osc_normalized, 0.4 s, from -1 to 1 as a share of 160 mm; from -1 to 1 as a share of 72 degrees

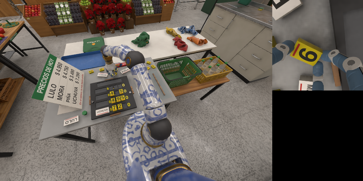R 642 157 29, 0 0 -100, -72 69 0, 35, tips 0 -49 147, 12 7 149, -11 7 149. Base. Camera 8 130 670, 52 -17 -84, -30 -95 0

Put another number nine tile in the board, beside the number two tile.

[-0.353, -0.027, 0.255, 0.006, -0.006, -0.232, 0.72, 0.000, 0.000, 0.000, 0.000, 0.000, 0.000, 0.000, 0.000, 0.000, 0.000, 0.000, 0.000]
